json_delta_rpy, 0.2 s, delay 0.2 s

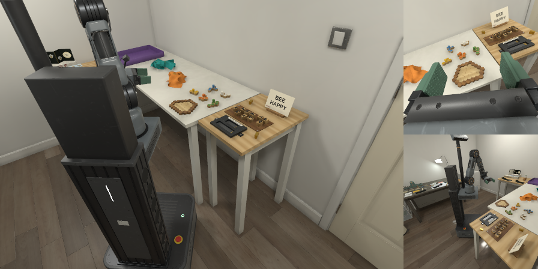R 353 -16 270, 43 -89 -14, -90 -43 -4, 94. Base. Camera -726 -425 702, 80 11 -59, 9 -99 -5

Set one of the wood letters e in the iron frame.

{"base": {"forward": 14.2, "left": -0.8, "turn_left": -6.7}}
